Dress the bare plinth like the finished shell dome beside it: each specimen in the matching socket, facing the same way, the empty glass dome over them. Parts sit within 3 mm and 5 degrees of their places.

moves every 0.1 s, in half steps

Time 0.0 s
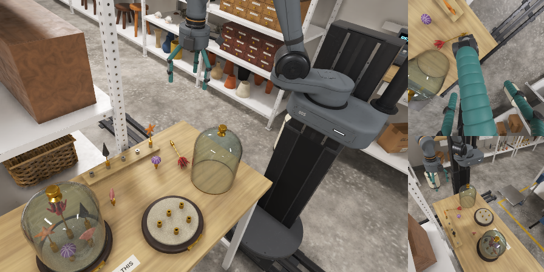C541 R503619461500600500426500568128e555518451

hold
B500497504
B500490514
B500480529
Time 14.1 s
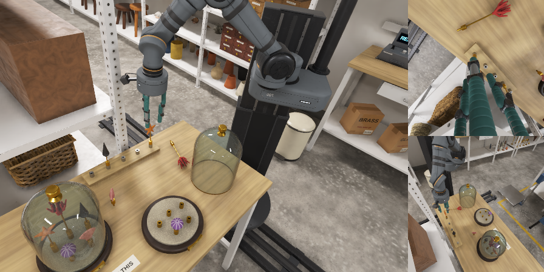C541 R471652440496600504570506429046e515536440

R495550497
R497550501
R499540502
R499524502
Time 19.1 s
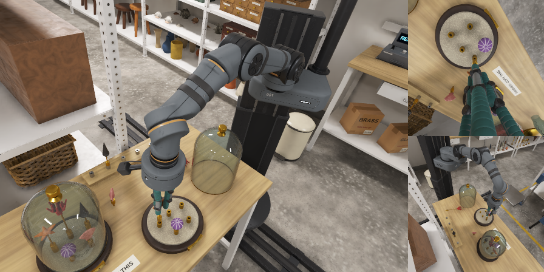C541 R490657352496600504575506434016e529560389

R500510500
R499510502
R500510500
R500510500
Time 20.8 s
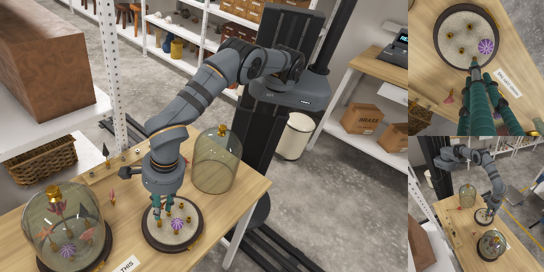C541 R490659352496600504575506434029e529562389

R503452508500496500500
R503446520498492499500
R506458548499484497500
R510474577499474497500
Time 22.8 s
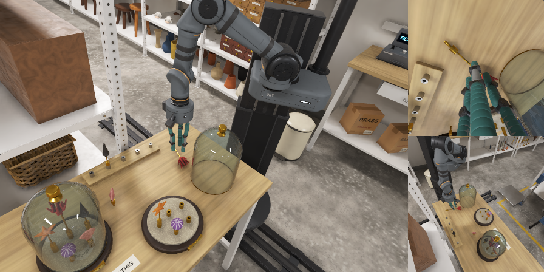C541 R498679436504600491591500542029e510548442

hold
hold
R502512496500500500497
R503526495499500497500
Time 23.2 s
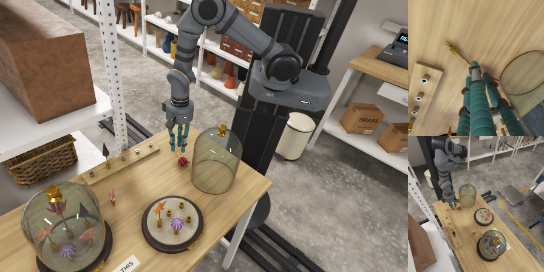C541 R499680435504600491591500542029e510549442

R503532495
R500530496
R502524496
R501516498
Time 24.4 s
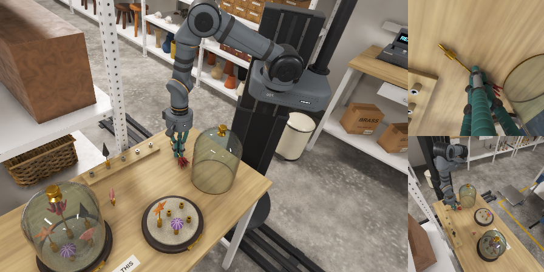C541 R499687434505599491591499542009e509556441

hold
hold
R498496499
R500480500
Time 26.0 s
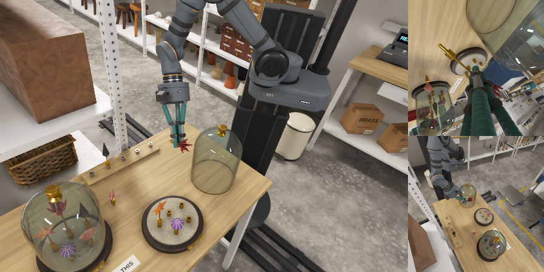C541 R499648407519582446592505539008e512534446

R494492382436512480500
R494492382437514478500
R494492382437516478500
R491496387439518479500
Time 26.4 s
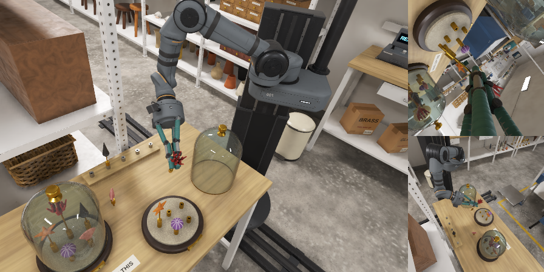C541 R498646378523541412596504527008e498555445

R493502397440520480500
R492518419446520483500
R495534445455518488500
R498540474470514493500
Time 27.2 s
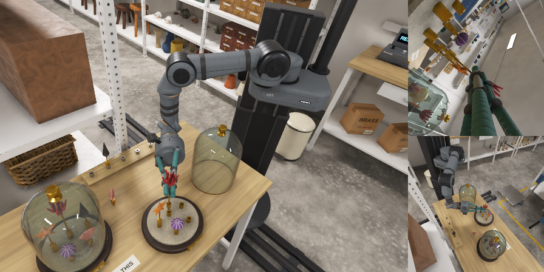C541 R497654362512500401599500512008e495596437

hold
hold
R501504498
R502508496501500498500
R502510496
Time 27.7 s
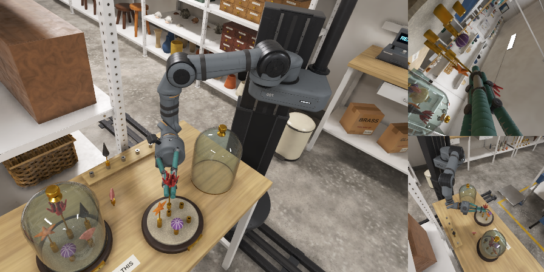C541 R497655362512500401599500512008e495596437

R501510498
R500510500
R500510500
R500510500
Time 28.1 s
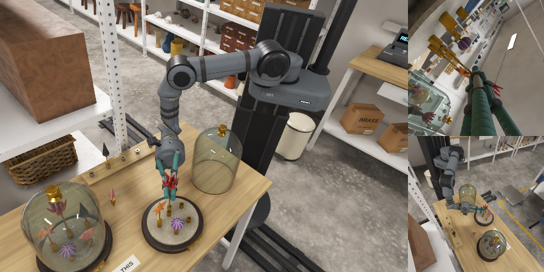C541 R497657362512501401599499512008e495598436

R500510500
R500510500
R500510500
R500508500
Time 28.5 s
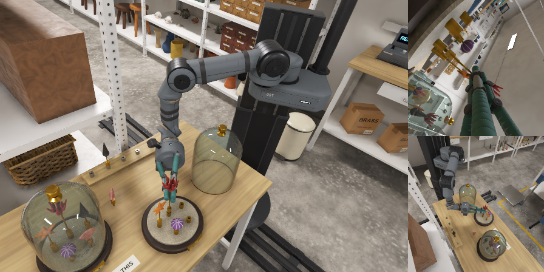C541 R497660362512500401599499512008e495600436

R500508500
hold
hold
R500500500502504501500
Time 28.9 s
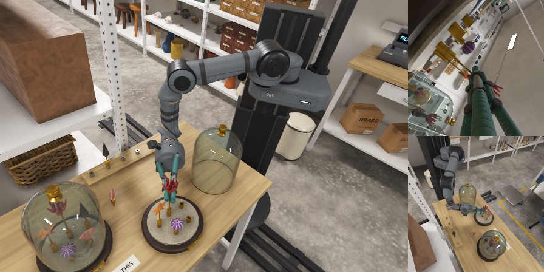C541 R497661362512500401599499512008e495601436

R500500500502508501500
R500500500500508500500
R500500500498506499500
R500500500500504500500
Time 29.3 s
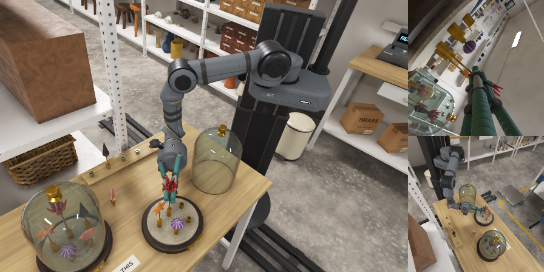C541 R497661362506501400600500506008e496601436

hold
hold
hold
R500500500500500500513
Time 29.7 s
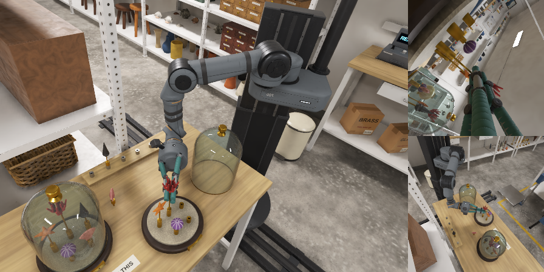C541 R497661362505501400600500505008e496601436

hold
hold
hold
R500500500500494500500
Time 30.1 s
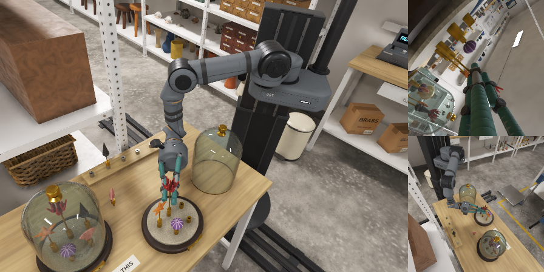C541 R497661362505501400600500505021e496600436

R500500500500486500500
R500500500498478499500
R499498502498470499500
R499498502500470500500
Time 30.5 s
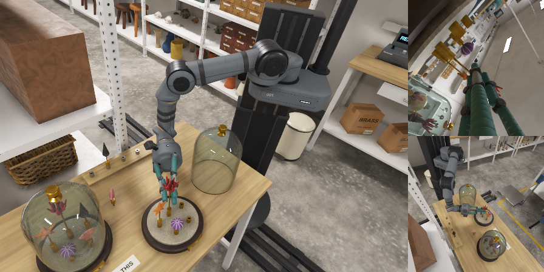C541 R498661362518500402598499518021e494603436

R499500502502474501500
R502502501502482501500
hold
hold
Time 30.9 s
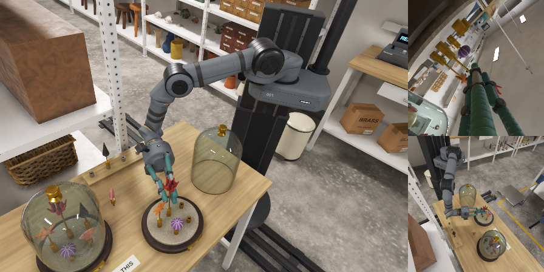C541 R497661362535501406594499535021e493605436

hold
R500500500500500500487
hold
hold
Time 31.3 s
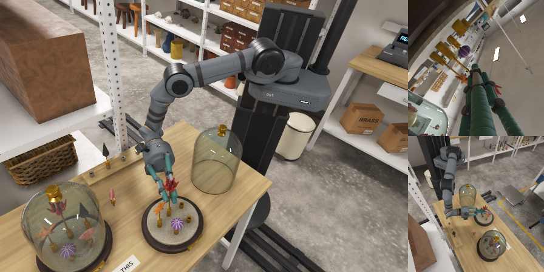C541 R497661362534501406594499534014e493605436

hold
hold
hold
R500500500500502500500
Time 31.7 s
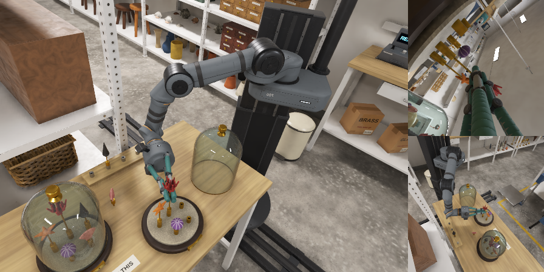C541 R497661362534501406594499534009e493605436

R500500500500508500500
R501500498500516500500
R501498498500524500500
R498500499500530500500
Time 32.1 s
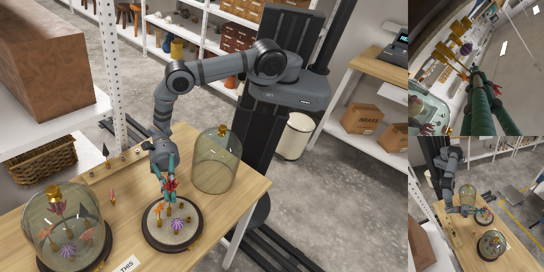C541 R497660362521501402598500521009e494602436

R498500499500530500500
R500500500500524500500
R500500500500514500500
hold
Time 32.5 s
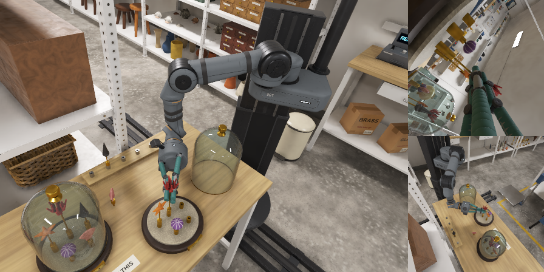C541 R498661362505501400600500505009e496600436

hold
R500500500498500499526
hold
hold
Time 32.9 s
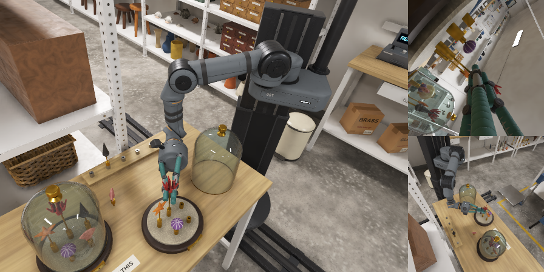C541 R497661362505501400600499505018e496601436

hold
hold
hold
hold
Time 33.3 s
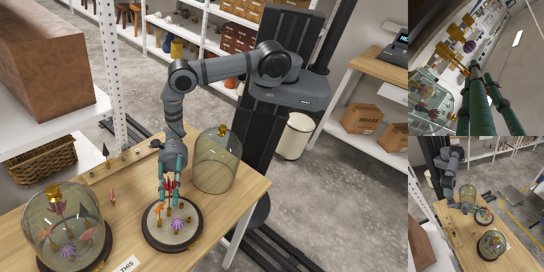C541 R498661362505501400600499505035e496601436

hold
R499500502
R500500513
R498500530
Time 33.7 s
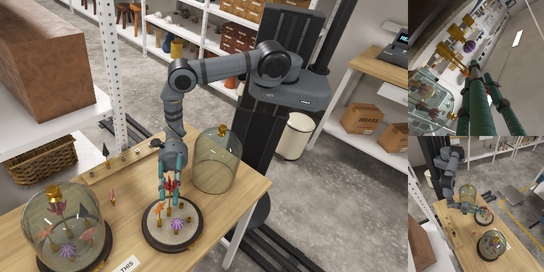C541 R498661364505501400600499505035e496601437

R495500545503500504500
R491500552505500507500
R487502543510500519500
R482502527516498531500
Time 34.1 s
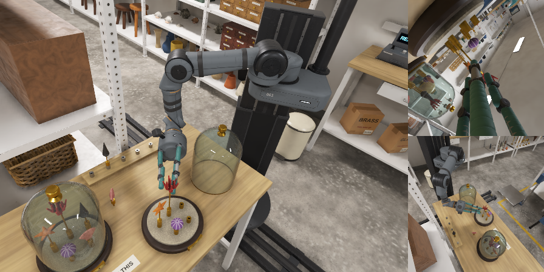C541 R496661373505505400600506505035e493598447

R475502509523496542500
R469504500531496550500
R466504496533494553500
R467502494533492553500
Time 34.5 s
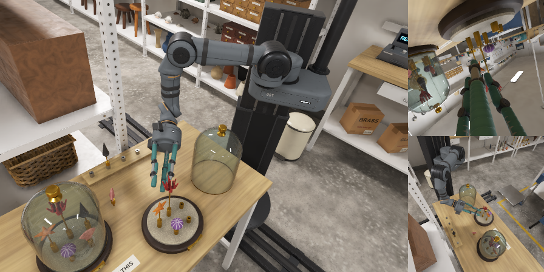C541 R488662373502530405589543515035e495583445

R467502494532488551500
R469502495533486549500
R466502496535482550500
R468502497536480548500
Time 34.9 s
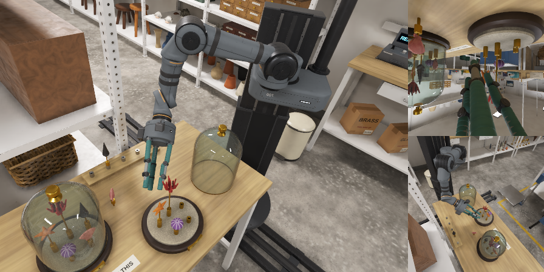C541 R481662373498553415565565539035e500569438

R466502496535476545500
R466502496536474544500
R468502497537472542500
R468502497538470540500
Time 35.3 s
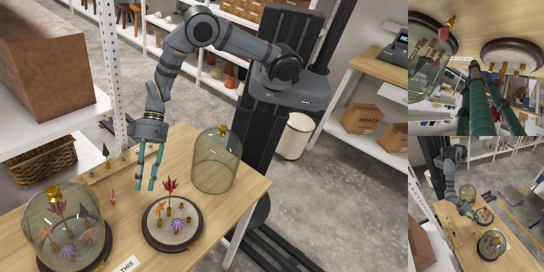C541 R474663372494572431532567567035e506559430

R470504498538468535500
R470504498539466534500
R467502499538462531500
R467502499539460529500
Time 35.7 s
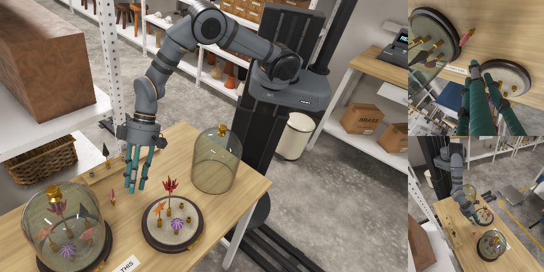C541 R467663372491587451495548587035e509553422

R468502501541460526500
R469502500540458523500
R467500499539456520500
R468502501541456517500
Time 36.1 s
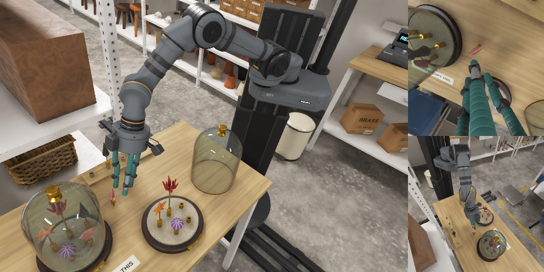C541 R461663371488595471464523590035e508553414

R467504503540458514500
R469508504539460511500
R474512502529468509500
R481516501520480506500
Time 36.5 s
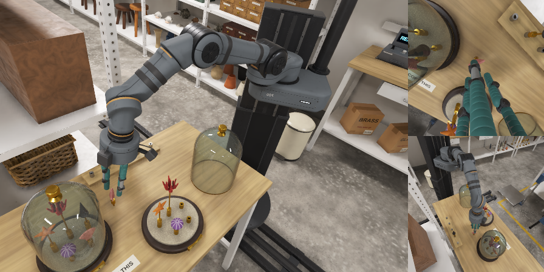C541 R454665372485599495437495577035e507563407

R490512502512490504500
R497504501
hold
hold
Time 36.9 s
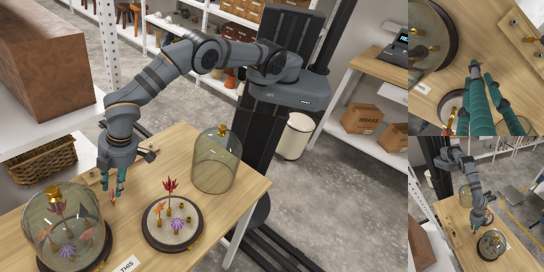C541 R453666372484599498435491575035e507567405

R496516500
R492534498499498502500
R491542500
R492538498
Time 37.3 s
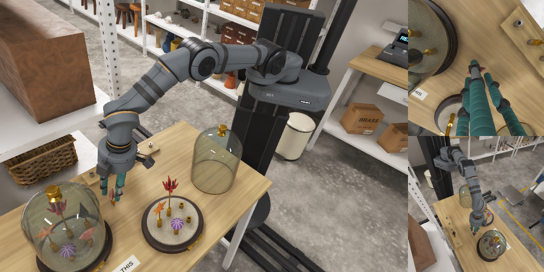C541 R452672372484599498434491575035e505571405

R494528499
R496518498
R498508499
R500504500
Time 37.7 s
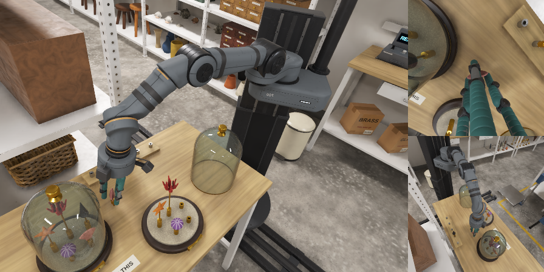C541 R451676371483599497434491575035e505576405

hold
hold
R500500500498500499476
hold
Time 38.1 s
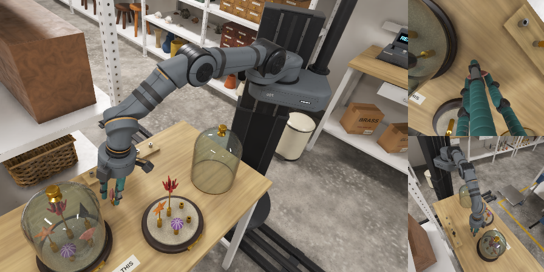C541 R451677371484599497434492575033e505576405

R499500502500500500500
hold
hold
hold
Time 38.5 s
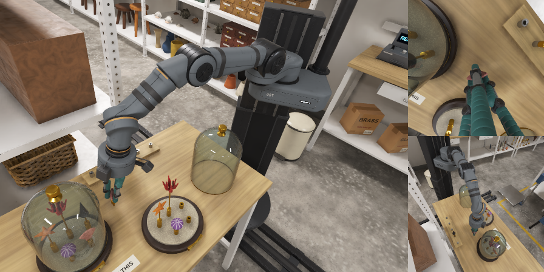C541 R451677372484599497434491575016e504576405

hold
hold
R500496500
R505486507500504500500
R516472517500508500500
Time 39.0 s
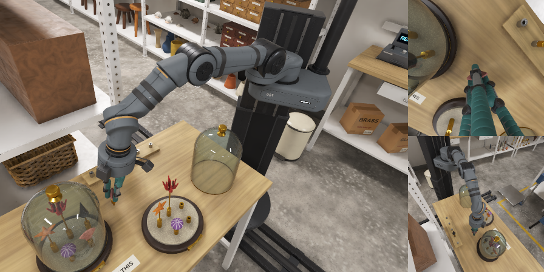C541 R451675372483599497435491575016e505574405

R538460540500516500500
R559452560501524498500
R576450575502530496500
R587452579502534496500
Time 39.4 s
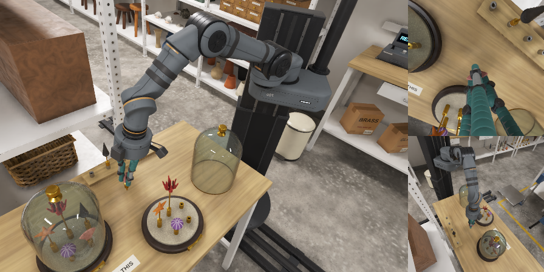C541 R462666383483599499448492585016e512553409

R597462561502536496500
R606472535502536496500
R615486504504536497500
R622496478504536497500
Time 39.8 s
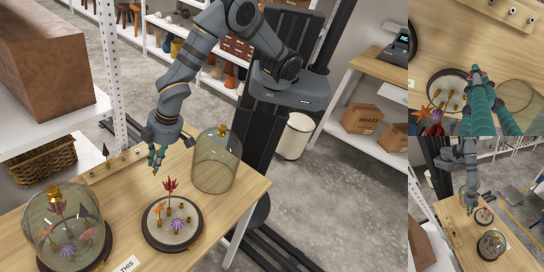C541 R485659392485599502472494596016e526539410

R613502455503536499500
R597502435503536499500
R573502412503536499500
R553500390500534500500
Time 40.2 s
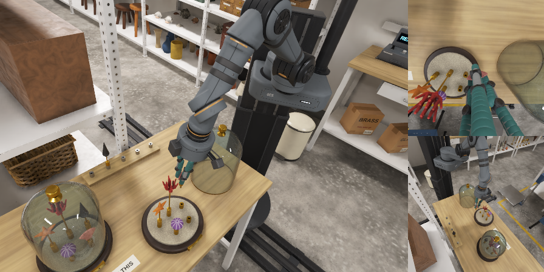C541 R505659378486599508498492600016e542540398

R538506391500532500500
R529512405499526502500
R517518437497516501500
R509520466497508501500
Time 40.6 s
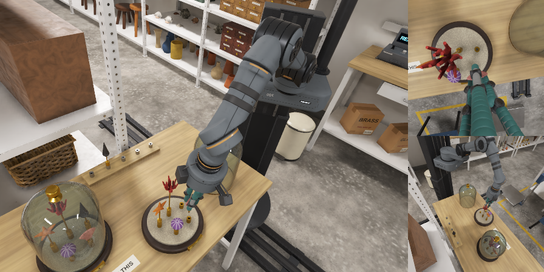C541 R512662359487598512518491598016e547550386

R501512489497504501500
hold
hold
R500500500
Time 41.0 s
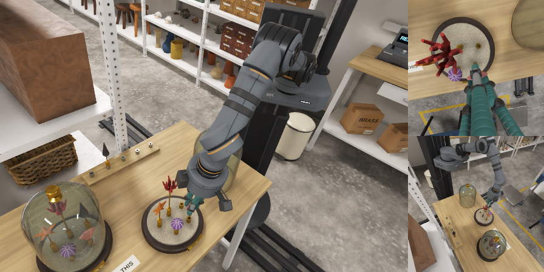C541 R512663357487599511519492598016e547551385

R501504498503500504500
R501506498504500505500
R503508499504498505500
R503508499
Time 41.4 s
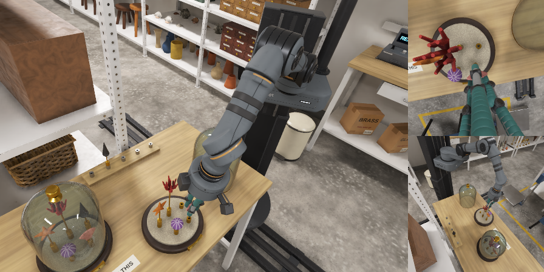C541 R513665357485598513519490598016e549553384

R500510500
R498510499
R500510500
R500510500
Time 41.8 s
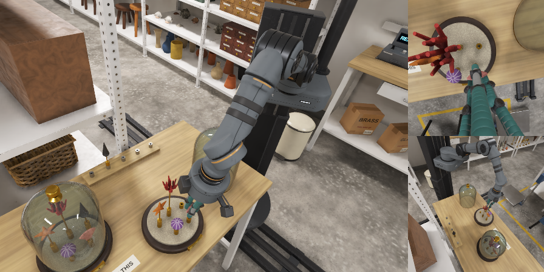C541 R513666357484598513519490598016e548554383

R500510500
R500508500
R500508500
R500508500
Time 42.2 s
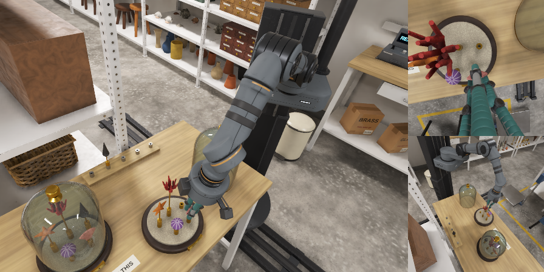C541 R513668357484598513519490598016e548555383

hold
hold
R500502500500500500522
hold
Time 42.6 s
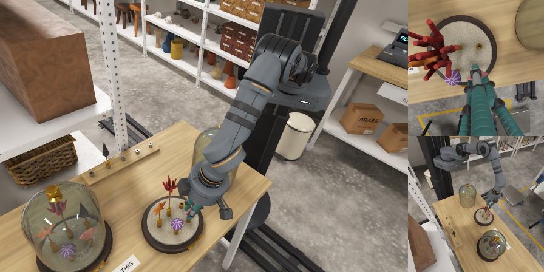C541 R513669357484598513519490598018e548556383

R500500500
hold
hold
hold
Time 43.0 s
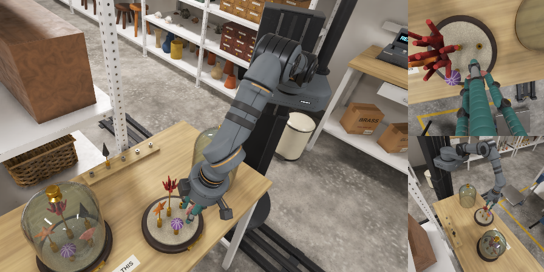C541 R513669357484598513519490598038e548556383

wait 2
R500498500
R503482499
R505464498
R508440506
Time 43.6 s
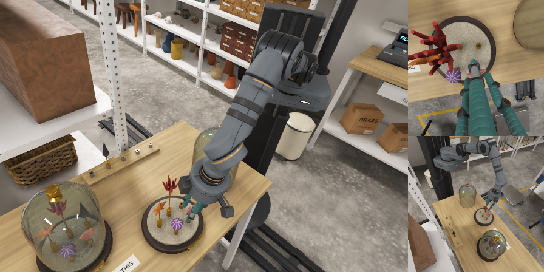C541 R513665357484598513519490598038e549553384

R508422520
R503406542
R495402561
R481414571501500498500
